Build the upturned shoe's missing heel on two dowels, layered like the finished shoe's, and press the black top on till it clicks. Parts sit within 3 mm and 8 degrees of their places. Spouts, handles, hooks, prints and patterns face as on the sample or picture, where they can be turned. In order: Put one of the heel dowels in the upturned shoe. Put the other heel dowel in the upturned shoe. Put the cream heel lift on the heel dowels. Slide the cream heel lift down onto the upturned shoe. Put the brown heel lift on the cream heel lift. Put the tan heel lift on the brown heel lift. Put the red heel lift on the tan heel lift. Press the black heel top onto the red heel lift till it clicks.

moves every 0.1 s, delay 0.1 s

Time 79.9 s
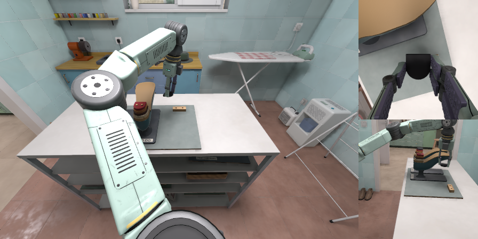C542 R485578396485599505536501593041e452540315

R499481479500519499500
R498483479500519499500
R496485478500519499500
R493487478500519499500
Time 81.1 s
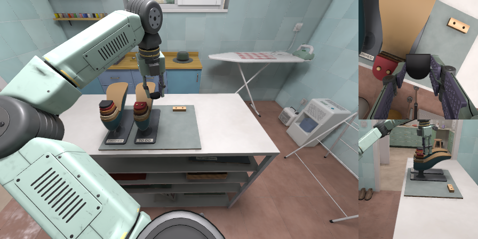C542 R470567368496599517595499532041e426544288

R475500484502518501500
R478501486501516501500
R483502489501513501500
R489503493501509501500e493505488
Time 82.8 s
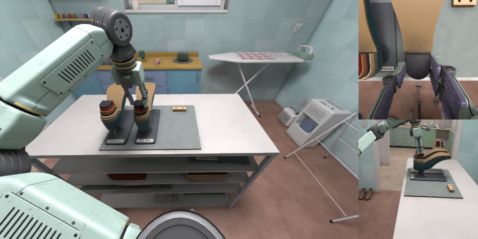C542 R458571361500598522600500501041e418551277

R500516500
R500517501
hold
hold
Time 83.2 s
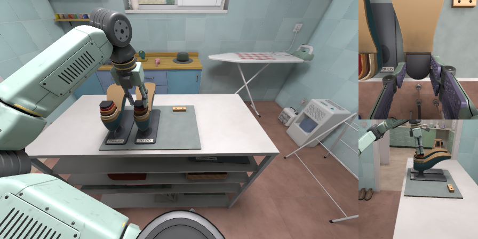C542 R458571361500597522600500501041e418551277

R500513500
R500509500497500500500
R500506500
R500504500498500500511
hold
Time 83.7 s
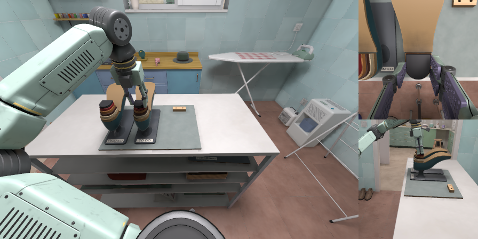C542 R458571360500598521600500501044e418551276

R500501500
hold
R500498500
R500493500
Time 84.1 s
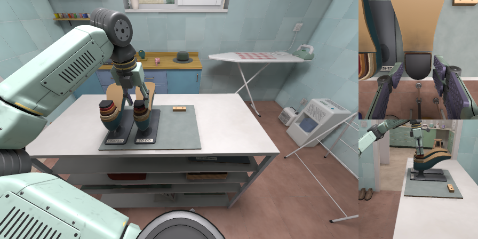C542 R458571360500598520600500501053e418551277

R503487499500500500507
R517485496
R532489492
R538495491
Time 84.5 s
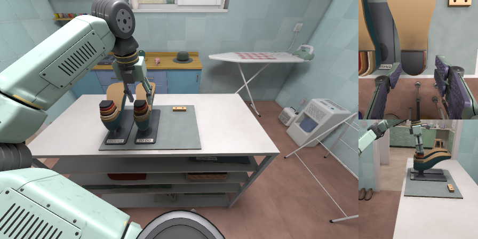C542 R465566358500598520600500501060e421546278

R535500491
R526501493
R515501496
R507501499
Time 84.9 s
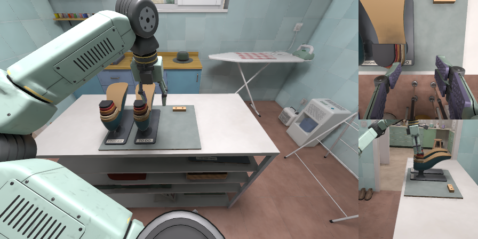C542 R476566356499598521600500501060e423543281

hold
hold
R500500500
hold
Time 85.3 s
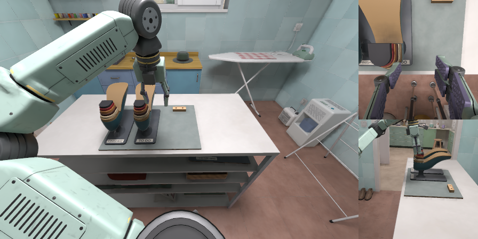C542 R477566356500598520600500501060e423543281

hold
hold
hold
hold
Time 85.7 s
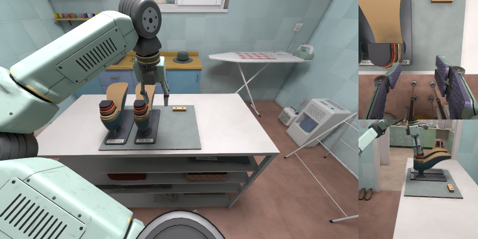C542 R477566356500598520600500501060e423543281

hold
hold
hold
hold
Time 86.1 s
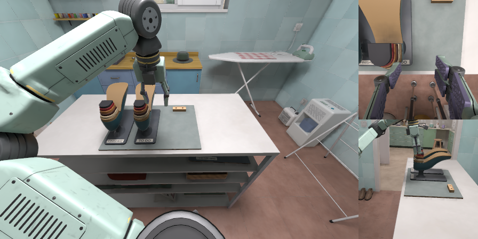C542 R477566356500598520600500501060e423543281

done
